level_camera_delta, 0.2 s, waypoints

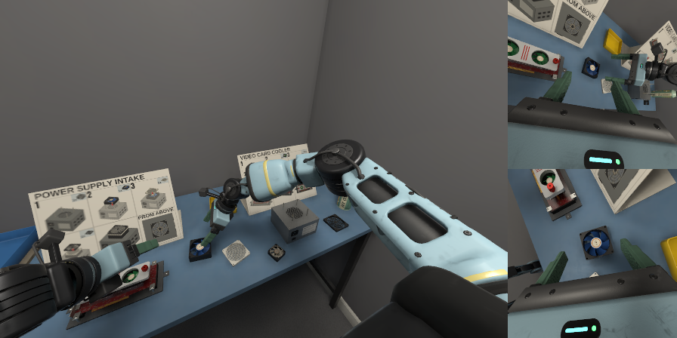R -172 486 430, -58 81 -8, -17 -2 99, 98. L -276 369 255, 6 63 77, 85 -44 29, 73. Base. Camera 602, 0 48 88, 100 0 0

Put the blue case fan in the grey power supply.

R476528502499492498500 L500500500 B500500500
